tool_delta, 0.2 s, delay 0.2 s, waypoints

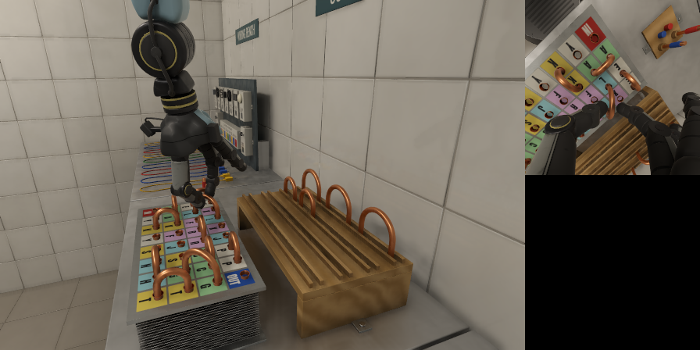R -123 229 564, 10 97 21, 40 -23 89, 14, tips 0 -20 176, 30 116 164, 0 17 178, -30 113 167. Camera 382, -1 32 95, 100 2 0

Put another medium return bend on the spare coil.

R500503485500500500502t500501500i500508493m500501500r500511491
